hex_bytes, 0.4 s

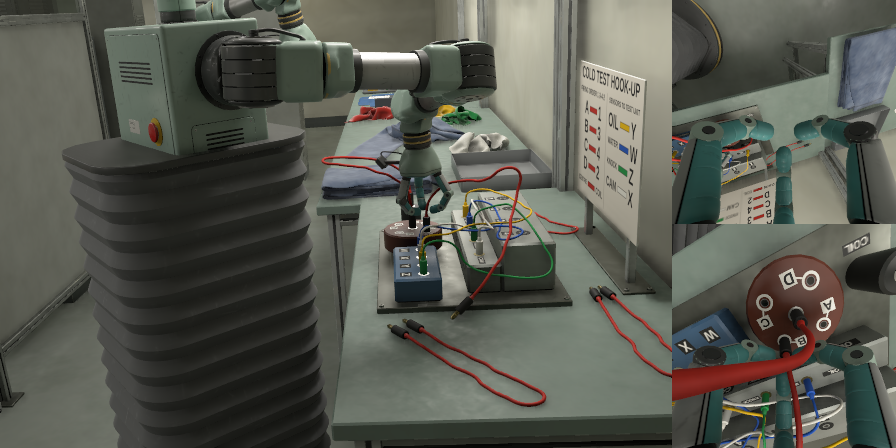R 161 448 1491, 6 100 3, 85 -7 53, 23, tips 0 -19 133, 16 9 132, -18 10 133. L -80 181 1775, 18 97 19, -28 -13 95, 25, tips 0 21 133, 18 -11 133, -18 -10 132. Base. Camera 561, -2 29 96, 100 8 0

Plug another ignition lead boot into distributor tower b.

78F85233D7D67FA71FD798008008008008008008117FD801800800800800800800D1F800800800800800800800800800800800800
